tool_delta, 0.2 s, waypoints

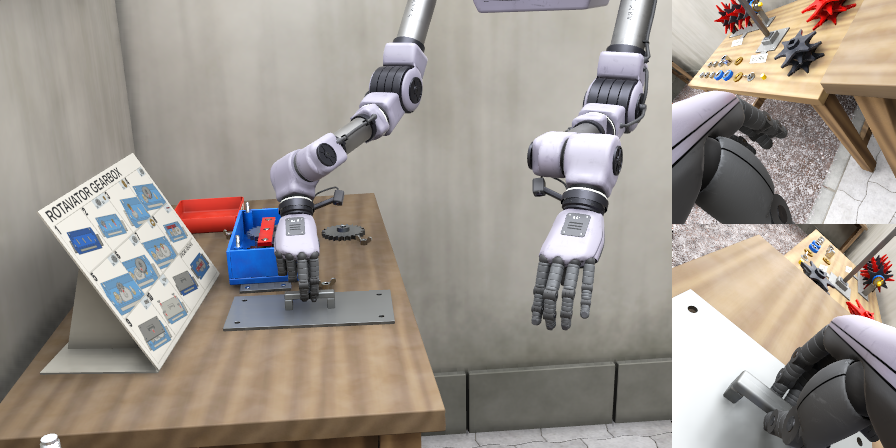R -75 511 1279, -1 100 -3, 6 -3 -100, 10, tips 16 36 124, 22 60 126, 5 60 125, -12 43 56, -28 40 51. L 300 453 1036, 0 100 0, 55 0 83, 96, tips 15 12 123, 26 -105 124, 5 -106 125, -16 -106 122, -40 -102 103. Base. Camera 1369, -2 29 96, 100 5 0

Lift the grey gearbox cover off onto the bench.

R501499504500500501490t501509497i499494498m500495498r500500500l500500500 L500500500 B500500501
